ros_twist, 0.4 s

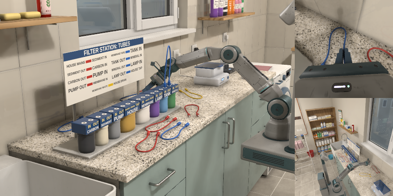R 790 232 946, 51 55 -66, 73 -68 0, 5. Base. Camera -690 1969 1523, 62 -74 -26, -77 -64 -2

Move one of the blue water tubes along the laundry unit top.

twist: {linear: {x: -0.195, y: -0.120, z: 0.008}, angular: {x: -0.13, y: 0.11, z: -0.10}}
gripper: {position: 0.000}
cmd_vel: {linear: {x: 0.000, y: 0.000}, angular: {z: 0.000}}
